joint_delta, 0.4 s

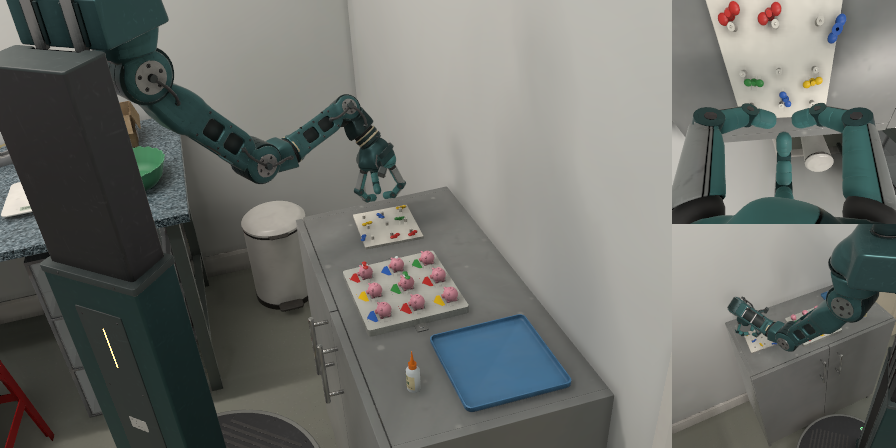R joints 22 32 70 -36 -83 -118, 527 -246 61, 0 0 -100, -8 100 0, 21, tips 0 -19 136, 16 9 137, -16 9 136. Torso joints 706. Base. Camera -816 -923 943, 72 44 -53, 46 -88 -11

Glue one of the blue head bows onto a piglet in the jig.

R502497475499525516500t500501500i500500500m500500500 B500500500
